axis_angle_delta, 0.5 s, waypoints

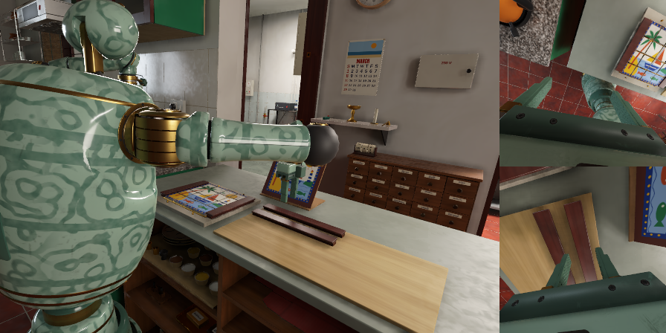R 549 -316 82, 0 0 -100, 99 -12 0, 47. L 400 304 294, 0 0 -100, 0 -100 0, 110. Base. Camera -278 -662 413, 82 50 -26, 53 -84 6

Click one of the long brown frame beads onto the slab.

right position: -0.5 -5.0 -2.4; rotation: -0.39 -0.06 0.92 0.1
left position: 0.0 0.0 0.0
